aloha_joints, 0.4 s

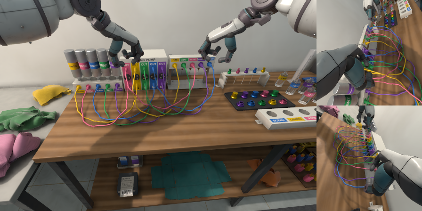R joints 146 54 -104 84 117 -60 -37, 852 -297 1008, 9 -5 -99, 50 87 0, 16, tips 24 33 133, 26 84 135, 9 55 93. L joints 141 39 -96 90 101 -56 -10, 852 73 1005, 10 6 -99, -52 85 0, 16, tips 24 -33 133, 25 -84 135, 9 -54 93. Torso joints 285. Base. Head -5 38. Camera 263 -7 1247, 78 -6 -62, -8 -100 0
[2.466, 0.682, -1.678, 1.567, 1.765, -0.980, -0.182, 0.13, 0.024, -0.033, 0.133, 0.025, -0.084, 0.135, 0.009, -0.054, 0.093, 2.551, 0.942, -1.807, 1.464, 2.049, -1.054, -0.641, 0.13, 0.024, 0.033, 0.133, 0.026, 0.084, 0.135, 0.009, 0.055, 0.093, 0.285, 0.000, 0.000, 0.000, -0.080, 0.666]

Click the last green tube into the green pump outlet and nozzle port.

[2.544, 0.775, -1.733, 1.704, 1.632, -0.994, 0.170, 0.14, 0.024, -0.033, 0.133, 0.025, -0.084, 0.135, 0.009, -0.054, 0.093, 2.632, 1.063, -1.861, 1.575, 1.900, -1.030, -0.341, 0.13, 0.024, 0.033, 0.133, 0.026, 0.084, 0.135, 0.009, 0.055, 0.093, 0.286, 0.000, 0.000, 0.000, -0.079, 0.666]
